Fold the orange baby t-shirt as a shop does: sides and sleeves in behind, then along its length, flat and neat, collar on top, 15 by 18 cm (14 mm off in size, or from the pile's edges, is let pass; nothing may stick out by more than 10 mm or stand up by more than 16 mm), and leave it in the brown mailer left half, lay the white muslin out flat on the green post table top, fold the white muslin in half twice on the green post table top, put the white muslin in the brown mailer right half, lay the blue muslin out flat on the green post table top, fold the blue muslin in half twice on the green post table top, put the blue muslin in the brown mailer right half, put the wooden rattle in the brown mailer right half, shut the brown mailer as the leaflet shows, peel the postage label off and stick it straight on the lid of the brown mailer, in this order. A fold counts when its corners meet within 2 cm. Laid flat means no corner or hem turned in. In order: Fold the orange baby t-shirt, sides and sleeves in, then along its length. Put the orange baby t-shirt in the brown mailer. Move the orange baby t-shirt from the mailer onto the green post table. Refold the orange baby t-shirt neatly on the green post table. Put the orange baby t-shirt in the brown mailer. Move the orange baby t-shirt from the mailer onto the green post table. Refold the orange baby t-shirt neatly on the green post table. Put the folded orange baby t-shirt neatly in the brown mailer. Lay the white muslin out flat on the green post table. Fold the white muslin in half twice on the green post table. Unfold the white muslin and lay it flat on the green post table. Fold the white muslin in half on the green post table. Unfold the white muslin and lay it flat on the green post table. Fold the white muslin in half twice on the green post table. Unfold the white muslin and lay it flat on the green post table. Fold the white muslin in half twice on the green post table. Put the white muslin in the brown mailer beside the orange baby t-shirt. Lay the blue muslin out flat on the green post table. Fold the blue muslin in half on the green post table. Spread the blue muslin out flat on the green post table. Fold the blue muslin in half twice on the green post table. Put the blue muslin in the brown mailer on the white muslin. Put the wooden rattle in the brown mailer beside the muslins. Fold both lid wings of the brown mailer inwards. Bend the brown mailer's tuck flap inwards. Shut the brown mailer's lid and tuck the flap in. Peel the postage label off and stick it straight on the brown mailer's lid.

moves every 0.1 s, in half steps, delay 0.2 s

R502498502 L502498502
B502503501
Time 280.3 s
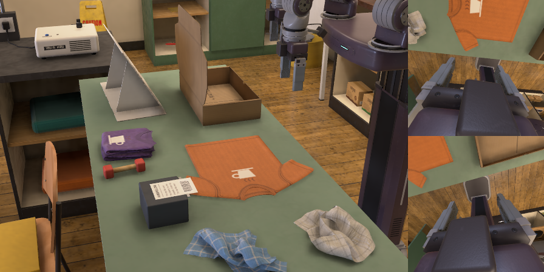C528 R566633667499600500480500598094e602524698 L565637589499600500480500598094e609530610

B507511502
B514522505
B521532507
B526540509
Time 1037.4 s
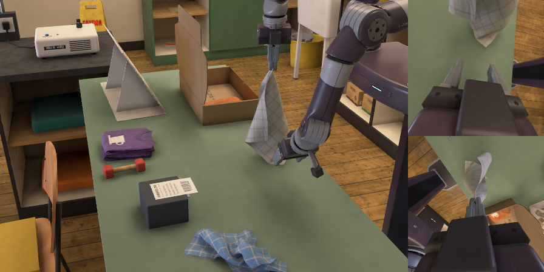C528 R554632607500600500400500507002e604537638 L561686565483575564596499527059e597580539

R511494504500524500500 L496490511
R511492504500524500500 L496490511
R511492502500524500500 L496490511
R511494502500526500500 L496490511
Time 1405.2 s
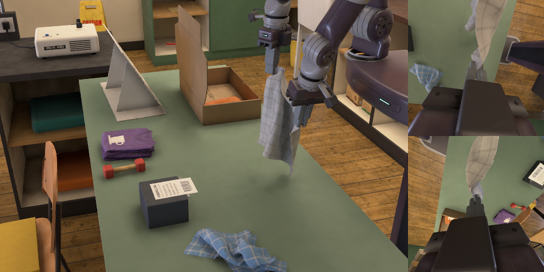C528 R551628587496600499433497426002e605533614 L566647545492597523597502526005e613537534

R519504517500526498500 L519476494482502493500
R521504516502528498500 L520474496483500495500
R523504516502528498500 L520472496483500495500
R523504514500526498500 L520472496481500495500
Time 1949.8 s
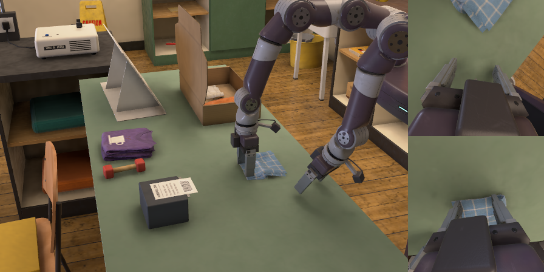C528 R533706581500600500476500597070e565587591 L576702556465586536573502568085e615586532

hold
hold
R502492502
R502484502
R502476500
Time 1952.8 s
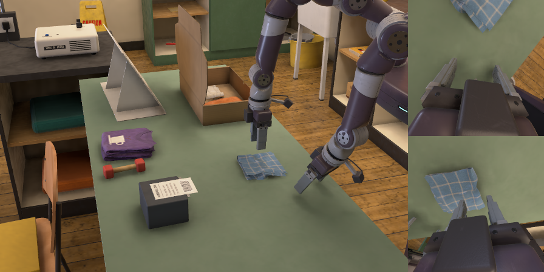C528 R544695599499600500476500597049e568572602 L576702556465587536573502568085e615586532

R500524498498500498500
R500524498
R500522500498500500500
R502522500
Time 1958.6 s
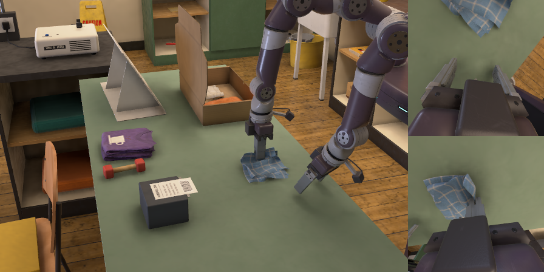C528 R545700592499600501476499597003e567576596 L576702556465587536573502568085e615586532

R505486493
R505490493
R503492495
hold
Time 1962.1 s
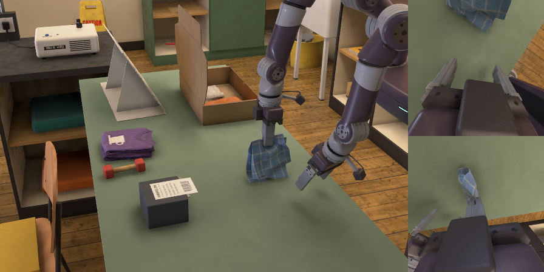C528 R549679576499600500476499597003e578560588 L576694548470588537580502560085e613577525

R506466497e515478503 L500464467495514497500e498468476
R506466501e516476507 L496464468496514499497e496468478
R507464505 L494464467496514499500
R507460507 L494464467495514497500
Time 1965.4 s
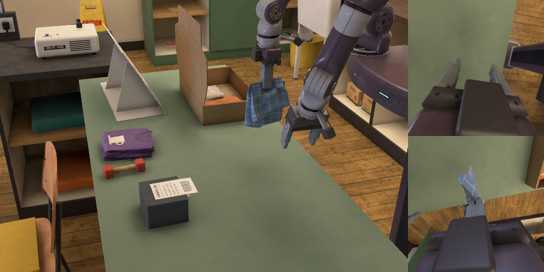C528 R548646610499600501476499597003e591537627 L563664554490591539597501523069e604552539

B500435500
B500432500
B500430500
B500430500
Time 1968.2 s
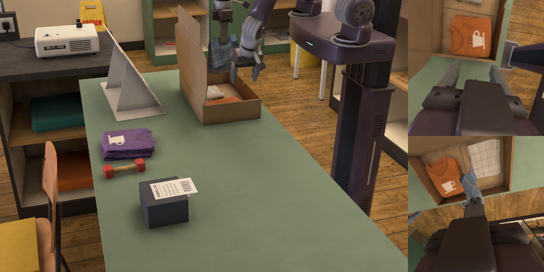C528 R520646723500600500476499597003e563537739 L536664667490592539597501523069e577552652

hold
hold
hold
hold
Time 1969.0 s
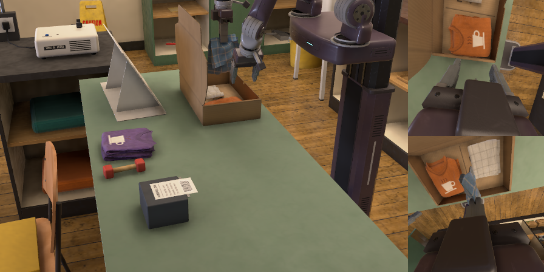C528 R520646723499600500476499597003e563537739 L536664667490592539597501523069e577552652

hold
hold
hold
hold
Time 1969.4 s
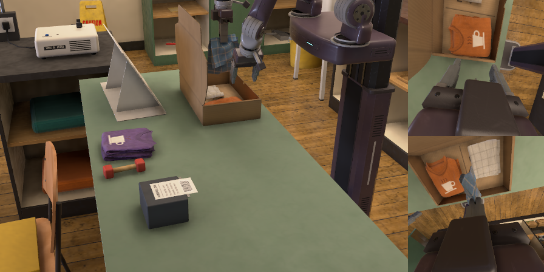C528 R520646723499600500476499597003e563537739 L536664667490592539597501523069e577552652

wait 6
R498502500 L501502506500498500503
R492508500 L502508512500496500505
R486512501500498500500 L501512516500494500500
R482514501 L501514518500492500503
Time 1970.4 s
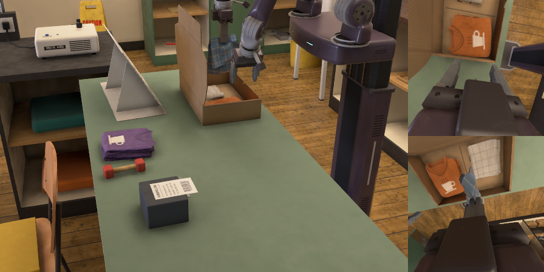C528 R520647723500600501476499597003e562537739 L536665667489592539597501524074e576553653

R478516500 L502516522500490500500
R478518500500498502500 L503518526500490502503
R480518500 L501518526500490502500
R484520499498498500500 L501518526500490500500
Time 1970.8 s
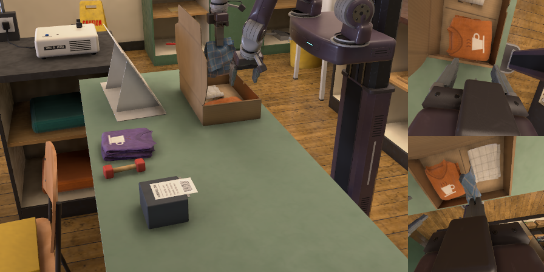C528 R515651723500600501475499597003e557541738 L536668672487592538595501530080e576555655

R488522500498498500500 L501518526500492500500
R490524500 L501518526500492502500
R492526500 L501516526502494502500
R494526499 L501516526502494502504
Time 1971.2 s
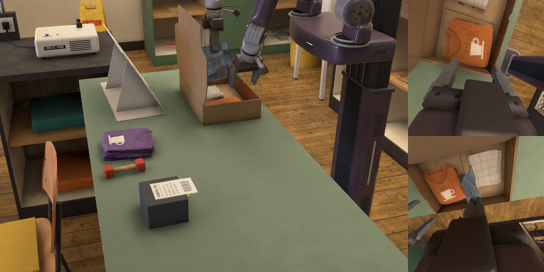C528 R511656723500600500474500596003e553545737 L535673678484591537593501537080e575559659

R496528499 L499518527502494502500
R496528501 L501518526502494502500
R496526501 L502516524502494502500
R498522500 L502512522502494502500
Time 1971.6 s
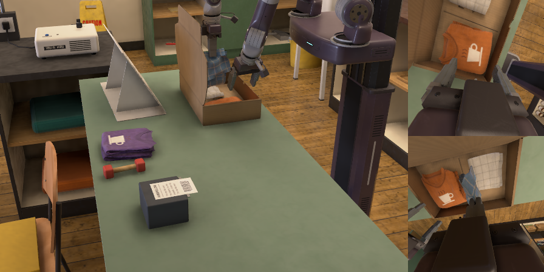C528 R509662722500600500474500596003e549550736 L535677684482591538591501541084e575563663

R498516498 L501510518
R500512498 L500506512500496502500
R500506500 L501502506
hold
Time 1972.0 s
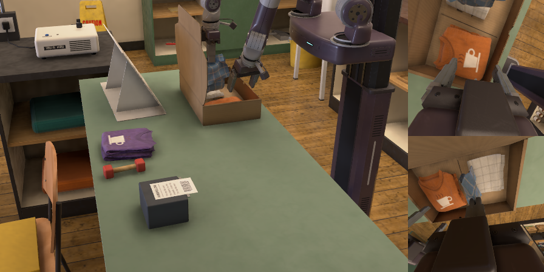C528 R508667722500600500474500596003e546553735 L535681688480590538590501545084e575566665

hold
hold
hold
hold
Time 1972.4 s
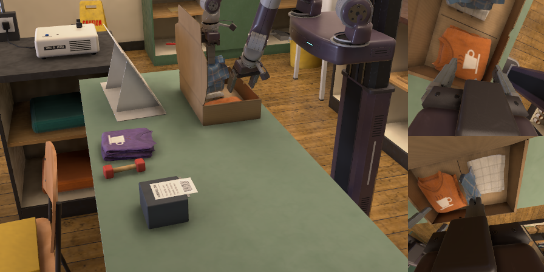C528 R508668722499600500474500596003e546553735 L535681689479590538589502545084e575566666

hold
hold
hold
hold
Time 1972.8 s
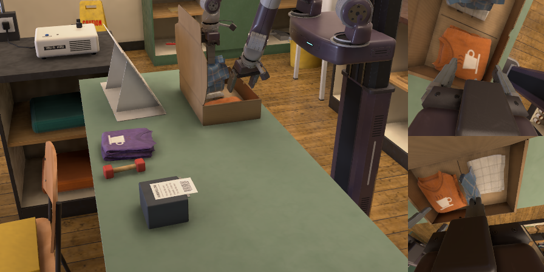C528 R508668722499600500474500596003e546553735 L535681689479590538589502545084e575566666

hold
R504502497
R503504495
R505506493
R504510491
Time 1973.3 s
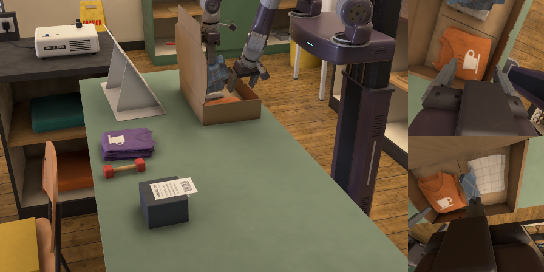C528 R508668722500600500474500596003e546554735 L535681689479590538589502545084e575566666

R504512491
R504514491
R503514493
R502514498
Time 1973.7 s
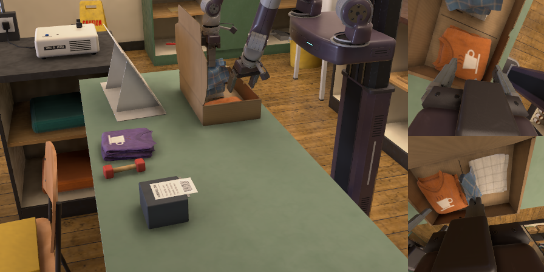C528 R509671720500600500473500596003e545556733 L535681689479590538589502545084e575566666

R502516502
R501516506
R500514510
R500512512
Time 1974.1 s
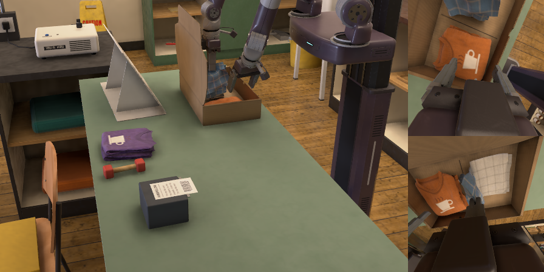C528 R509675720500600500473500596003e543559732 L535681689479590538589502545084e575566666

R498512513
R498512513
R500512512
R500512512
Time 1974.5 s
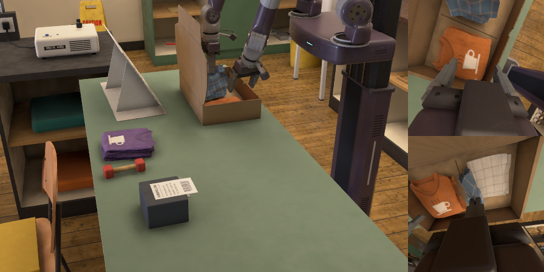C528 R508678722500600500474500596003e541561734 L535681689479590538589502545084e575566666

R498510513
R498510513
R498510511
R500510510
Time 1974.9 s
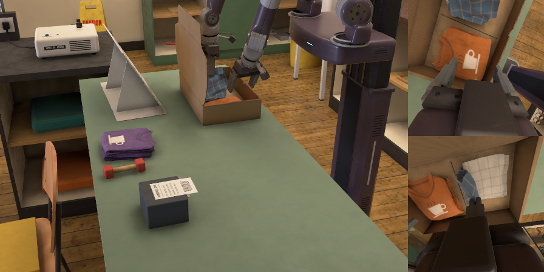C528 R507681725500600500474500596003e540563735 L535681689479590538589502545084e575566666

R501508508
R501504506
hold
hold
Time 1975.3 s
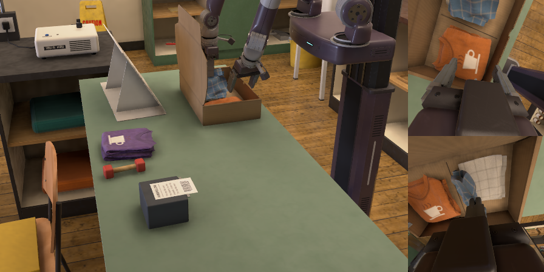C528 R507684727500600500473500596003e539565736 L535681689479590538589502545084e575566666

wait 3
R500502502
R499506506
R500508508
R500508508
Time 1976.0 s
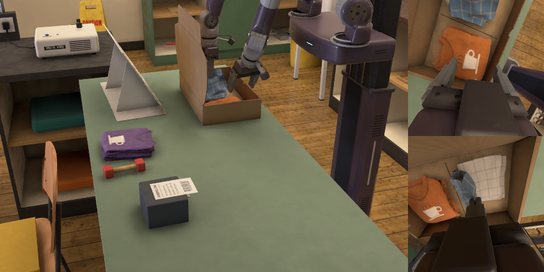C528 R507684728500600500474500596003e538566737 L535681689479590538589502545084e575566666

R500512510
R500514512
R501514514
R498512513
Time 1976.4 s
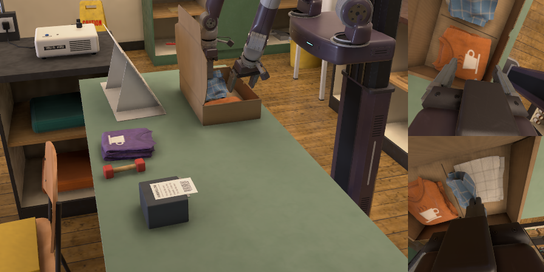C528 R506687730500600500473500596003e537568738 L535681689479590538589502545084e575566666

R498512513
R498514513
R498514513
R498512513
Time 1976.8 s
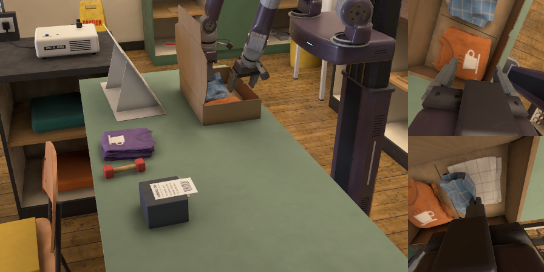C528 R505691733500600500473500596003e535571740 L535681689479590538589502545084e575566666

R500514512
R500514512
R498512513
R498512513
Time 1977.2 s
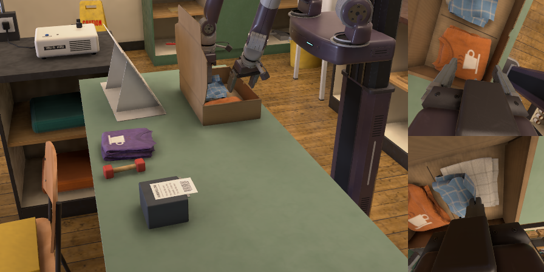C528 R505694736500600500473500596003e533574741 L535681689479590538589502545084e575566666

R498514513
R498512513
R498510513
R500508512
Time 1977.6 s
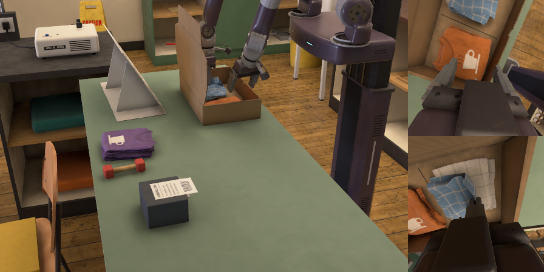C528 R504698738500600500473500596003e532577743 L535681689479590538589502545084e575566666

R500506508
R499504506
hold
hold
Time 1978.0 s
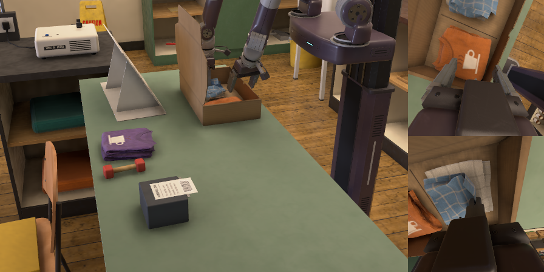C528 R503700741500600500474500596003e531578745 L535681689479590538589502545084e575566666

hold
hold
R502500502500500500510
R503502504
R503500506
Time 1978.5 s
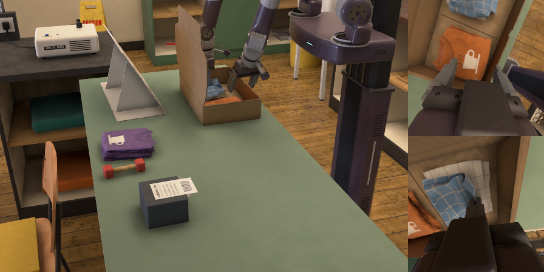C528 R503700741499600500474500596005e531579745 L535681689479590538589502545084e575566666

R501498506500500500508
R501498506
R500498508500500500507
R500498508
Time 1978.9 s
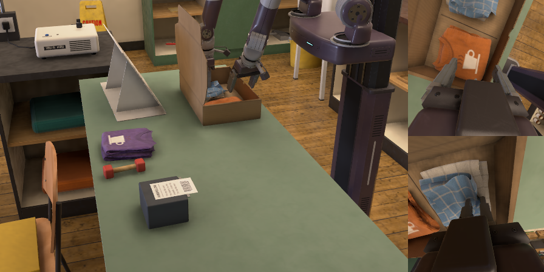C528 R503700743500600500473500596021e531579746 L535681689479590538589502545084e575566666

R499496506
R501490504
R502484502
R504478499
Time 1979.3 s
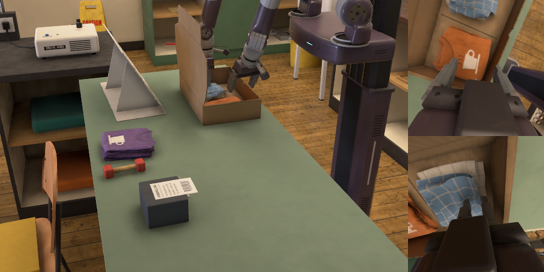C528 R503699744500600500473500596028e531578747 L535681689479590538589502545084e575566666

R504472497
R507468497
R511464494500500500496
R516468489
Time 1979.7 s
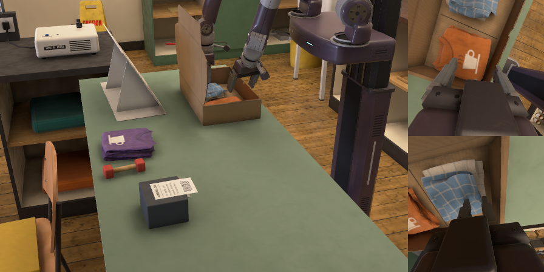C528 R503694744499600500473500596028e533573747 L535681689479590538589502545084e575566666

R522474486502500500492
R525482483
R527488481500500500495
R527492481
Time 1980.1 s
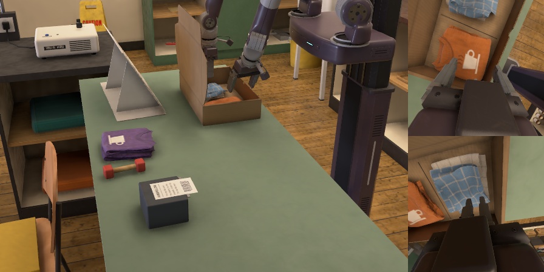C528 R507688741499600501474499596018e536567745 L535681689479590538589502545084e575566666

R525494483500500500497
R522496486
R517496491
R509496496
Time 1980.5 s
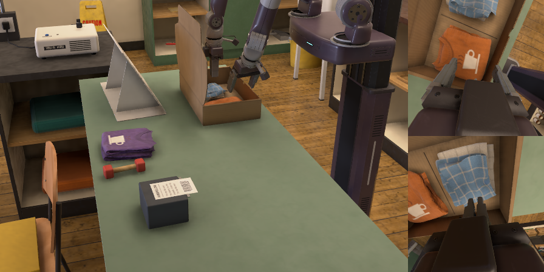C528 R513687737499600501474499596009e538565742 L535681689479590538589502545084e575566666

hold
R502498500
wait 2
L501500506502496498500
R501496504 L500502510505490493495
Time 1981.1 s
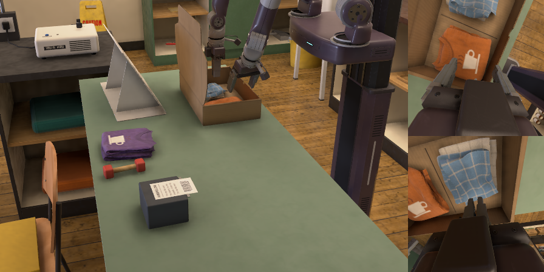C528 R514687737499600501473499596009e538564741 L535681689479590538589502545084e575566666

R499496506 L499502514506484491500
R497494507 L499502518506482491495
R498492509 L498504521506478489500
R500492510 L496502523508476486495
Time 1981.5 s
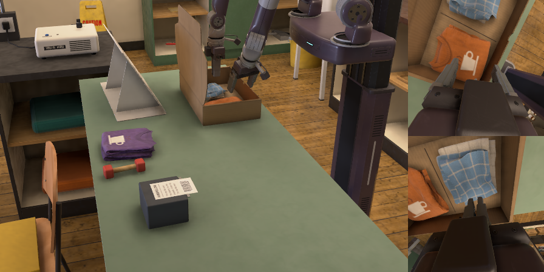C528 R513687737499600501473499596009e538564742 L534681692480590539585495553074e573567667

R500494510 L499502525510476486500
R498492511 L499502525510476486495
R498492511 L496502523510476486500
R498492509 L496502523510476486495
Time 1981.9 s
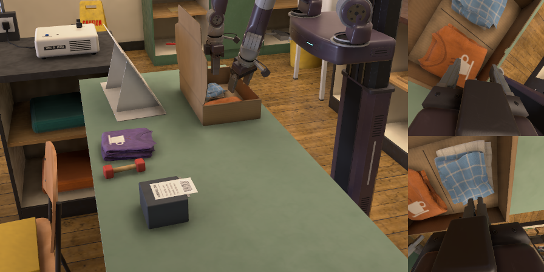C528 R512685740499600501473499596009e539563744 L533682697483589541572483567064e570568670

R498492509 L498502523508474486500
R498492511 L496502523508474486494
R500492510 L497502525510476486500
R498492509 L497502525510476486495
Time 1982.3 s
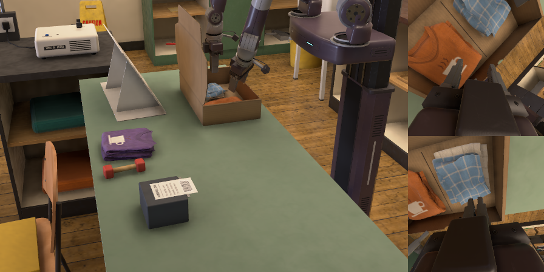C528 R511684742499600501473499596009e539562746 L532683702485589544555471578052e567569673

R498492509 L496502523510476488500
R498492509 L496504523510476488495
R498492509 L496504523508474486500
R498494509 L498504523508474486495
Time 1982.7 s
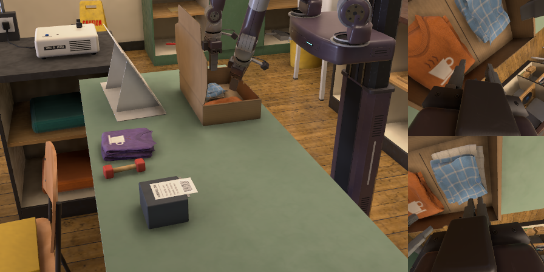C528 R511682744499600501473499596009e539561747 L531684708485587548536460584043e565571676

R500494508 L496504523510476486500
R500494508 L497504525510476486495
R498494509 L497506525510476486500
R498494509 L496506523510476486495
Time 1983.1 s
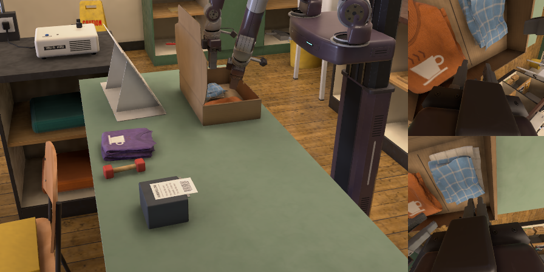C528 R510681746499600501473499596009e539561749 L530686713486585550514452586033e564573679

R500496508 L496506523508476488500
R500496508 L496508523508476488496
R501496508 L494510523508478488500
R501498506 L495514525506482489500
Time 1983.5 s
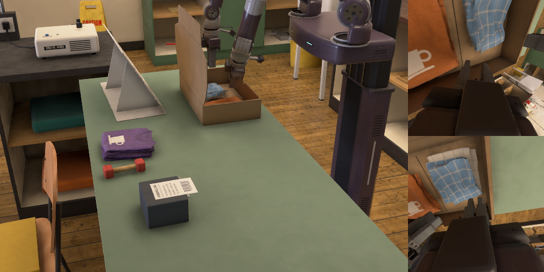C528 R509681748499600501473499596009e539560750 L528688719485584553493446584024e562576682

R501498506 L496520523505488495500
R501498506 L497526519502496500500
R501498504 L499524514
L500518510
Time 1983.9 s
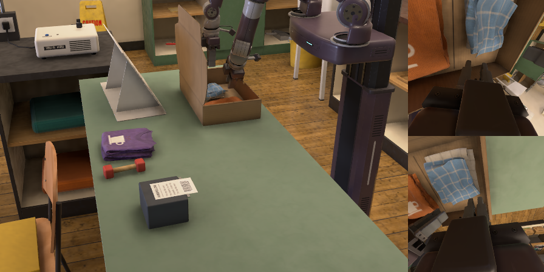C528 R509681750499600501473499596009e539560751 L527692725484582555479443580024e561582685

L501510504
hold
hold
hold
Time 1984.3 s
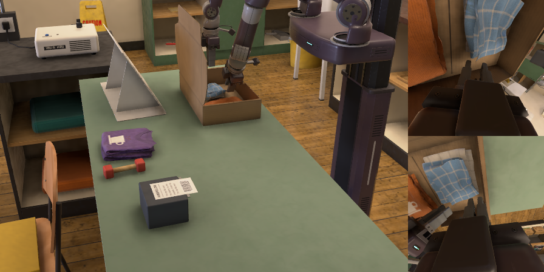C528 R508681751499600501473499596009e539560752 L526696727485582554480443580024e561585686

hold
hold
L502498498
hold
L502498498
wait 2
L501504504
Re500502500 L501508508e491510508
L501510508
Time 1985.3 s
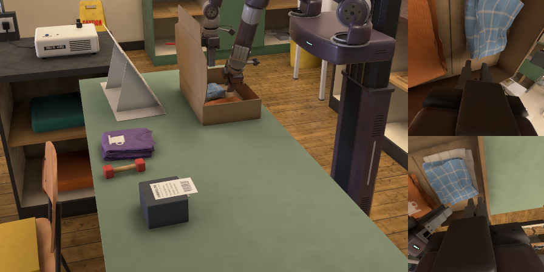C528 R508681751499600501473499596009e539560752 L526696727484582555480443580024e560585687

L500512508
L500512508
L500510508500500500503
L501510508
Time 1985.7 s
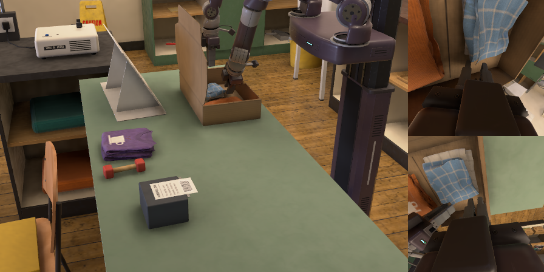C528 R508681751499600501473499596009e539560752 L525699729484582555480443580024e559588688

R502498500 L500508508500500502497
L499504506
L503498504500500500496
L502494502
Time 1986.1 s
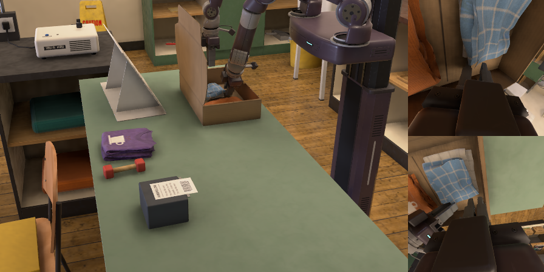C528 R508681751499600501473499596009e539560752 L525701731484582554480443580022e559590690

L500496502500500500495
L500496502
L500496502500500500497
L503494504
